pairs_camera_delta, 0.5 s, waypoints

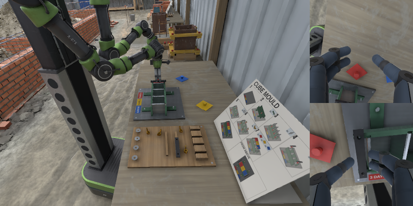R 23 -171 1121, 7 83 56, -2 56 -83, 25, tips 0 -22 145, 12 21 146, -12 21 146. L -13 -388 1322, 6 80 60, 97 -19 17, 39, tips 0 29 145, 12 -27 147, -12 -28 147. Base. Camera 1500, -6 -80 -60

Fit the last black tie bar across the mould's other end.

R: position x=+28 y=+99 z=-162 rotation rx=+1.4 ry=+27.1 rz=+20.6 grip=+8 thumb thumb_x=+0 thumb_y=-4 thumb_z=+1 index index_x=+0 index_y=+4 index_z=+0 middle middle_x=+0 middle_y=+4 middle_z=+1 | L: position x=+0 y=+0 z=+0 thumb thumb_x=+0 thumb_y=+1 thumb_z=+0 index index_x=+0 index_y=+0 index_z=+0 middle middle_x=+0 middle_y=+0 middle_z=+0 | base forward=+0 left=+0 turn_left=+0.0
